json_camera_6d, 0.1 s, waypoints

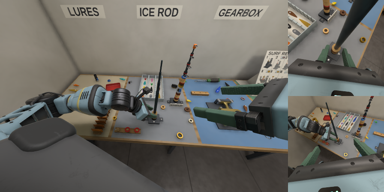R 169 10 229, -44 -2 90, 82 -41 40, 110. L 45 87 513, 64 35 68, 32 69 -65, 42. Base. Head 26 46. Camera 504, 0 -70 -72
{"right": {"position": [0.169, 0.010, 0.229], "rotation": [-0.357, -0.912, -0.200, 0.822, -0.409, 0.397], "gripper": 0.110}, "left": {"position": [0.045, 0.087, 0.513], "rotation": [0.697, -0.637, -0.329, 0.320, 0.687, -0.653], "gripper": 0.042}, "base": [0.000, 0.000, 0.000], "head": [0.452, 0.800]}

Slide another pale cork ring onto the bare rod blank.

{"right": {"position": [0.169, 0.010, 0.230], "rotation": [-0.364, -0.909, -0.201, 0.816, -0.415, 0.402], "gripper": 0.110}, "left": {"position": [0.013, 0.089, 0.502], "rotation": [0.700, -0.632, -0.333, 0.308, 0.688, -0.658], "gripper": 0.042}, "base": [0.000, 0.000, 0.000], "head": [0.455, 0.793]}
